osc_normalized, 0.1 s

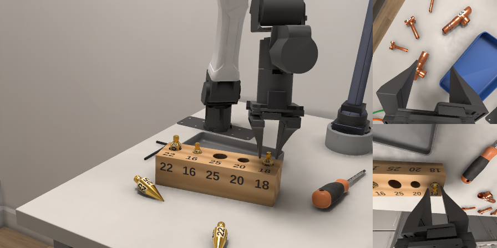R 316 -72 882, 19 11 -98, -44 90 1, 26. L 347 343 913, 39 -29 -88, -86 -45 -23, 75. Camera 1090 208 1227, -81 -47 -34, -51 86 3

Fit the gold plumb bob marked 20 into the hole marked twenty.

[-0.008, -0.007, 0.059, -0.005, 0.006, -0.001, 0.31, 0.000, 0.000, 0.000, 0.000, 0.000, 0.000, -1.00]
